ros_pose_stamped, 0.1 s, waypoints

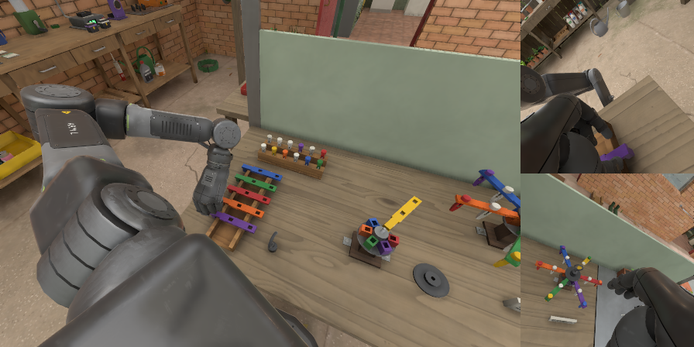R 414 -285 511, 0 0 -100, 100 0 0, 96, tips 15 -12 123, 21 106 124, 4 106 125, -13 107 122, -28 104 102. L 182 394 68, 0 0 -100, 94 35 0, 14, tips 15 -26 124, 15 -67 126, 6 -44 74, -10 -40 66, -21 -39 60. Base. Head 45 48. Camera 57 56 588, 46 47 -75, 71 -71 -2
right_pose: {position: {x: 0.4139, y: -0.2850, z: 0.5108}, orientation: {x: 0.707, y: 0.707, z: 0.000, w: 0.002}}
right_gripper: {position: 0.0960}
right_thumb: {thumb_x: 0.0149, thumb_y: -0.0120, thumb_z: 0.1231}
right_index: {index_x: 0.0211, index_y: 0.1056, index_z: 0.1242}
right_middle: {middle_x: 0.0039, middle_y: 0.1063, middle_z: 0.1253}
right_ring: {ring_x: -0.0125, ring_y: 0.1067, ring_z: 0.1216}
right_little: {little_x: -0.0282, little_y: 0.1044, little_z: 0.1022}
left_pose: {position: {x: 0.1821, y: 0.3943, z: 0.0682}, orientation: {x: -0.569, y: -0.823, z: 0.000, w: 0.000}}
left_gripper: {position: 0.0142}
left_thumb: {thumb_x: 0.0150, thumb_y: -0.0263, thumb_z: 0.1243}
left_index: {index_x: 0.0155, index_y: -0.0672, index_z: 0.1256}
left_middle: {middle_x: 0.0064, middle_y: -0.0438, middle_z: 0.0737}
left_ring: {ring_x: -0.0100, ring_y: -0.0404, ring_z: 0.0657}
left_little: {little_x: -0.0212, little_y: -0.0388, little_z: 0.0599}
base: {forward: 0.0000, left: 0.0000, turn_left: 0.000}
head: {pan: 0.786, tilt: 0.839}

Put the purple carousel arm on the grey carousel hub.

right_pose: {position: {x: 0.4142, y: -0.2850, z: 0.5107}, orientation: {x: 0.707, y: 0.707, z: 0.000, w: -0.001}}
left_pose: {position: {x: 0.1833, y: 0.3935, z: 0.0683}, orientation: {x: -0.569, y: -0.823, z: 0.000, w: 0.000}}
left_gripper: {position: 0.0145}
left_thumb: {thumb_x: 0.0152, thumb_y: -0.0269, thumb_z: 0.1243}
left_index: {index_x: 0.0154, index_y: -0.0669, index_z: 0.1256}
left_middle: {middle_x: 0.0061, middle_y: -0.0443, middle_z: 0.0734}
left_ring: {ring_x: -0.0101, ring_y: -0.0406, ring_z: 0.0657}
left_little: {little_x: -0.0209, little_y: -0.0387, little_z: 0.0599}
head: {pan: 0.768, tilt: 0.835}
